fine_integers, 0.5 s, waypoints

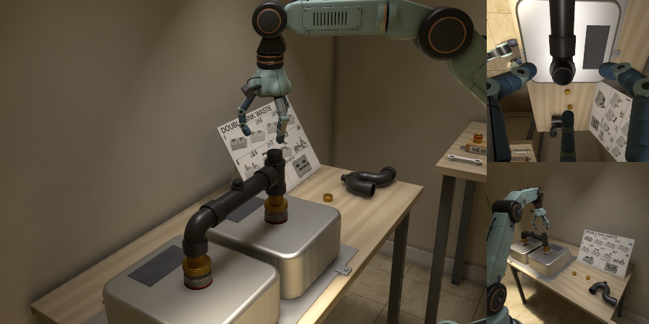R 570 139 365, 4 0 -100, 75 -66 3, 84, tips 0 -50 147, 43 25 147, -43 25 147. Base. Camera 197 1108 725, 38 -84 -39, -92 -40 -5
56983,13884,36450,28450,12815,598,8442,0,-5015,14681,4343,2518,14687,-4344,2532,14685,0,0,0

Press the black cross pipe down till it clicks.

56125,13013,33318,28729,12674,196,8457,0,-5054,14646,4318,2508,14685,-4397,2510,14675,13,6,0
